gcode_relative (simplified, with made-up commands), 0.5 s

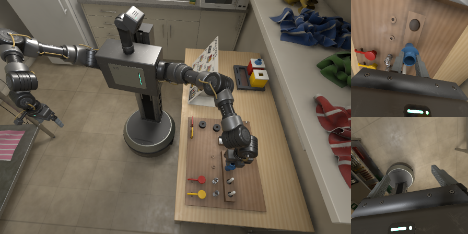R 511 -301 153, 0 0 -100, 0 -100 0, 110. L 506 668 117, 0 0 -100, -15 99 0, 30. Base. Camera 834 434 949, -54 -10 -84, -21 98 2

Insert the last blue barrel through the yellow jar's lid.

T2 G91 G1 X-0.1 Y0.4 Z35.9 A0.0 B0.0 C0.0 S21.8
